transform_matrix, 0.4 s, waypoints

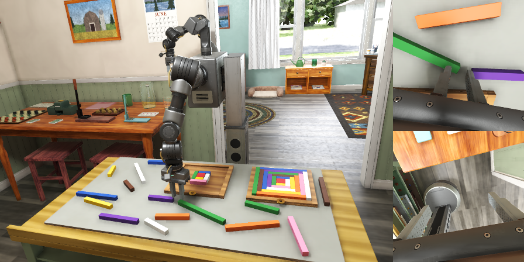R 414 -349 398, 0 0 -100, 0 -100 0, 110. L 32 715 59, 0 0 -100, 98 -19 0, 28. Base. Camera -364 1639 711, 28 -89 -35, -96 -27 -8
right matrix: 1.000 0.000 0.000 0.414 0.000 -1.000 0.000 -0.349 0.000 0.000 -1.000 0.398; gripper: 0.110
left matrix: 0.187 0.982 0.001 0.032 0.982 -0.187 -0.004 0.715 -0.004 0.002 -1.000 0.059; gripper: 0.028
base: 0.000 0.000 0.000

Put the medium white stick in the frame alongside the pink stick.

left matrix: -0.279 0.960 -0.001 0.045 0.960 0.279 -0.002 0.769 -0.002 -0.002 -1.000 0.059
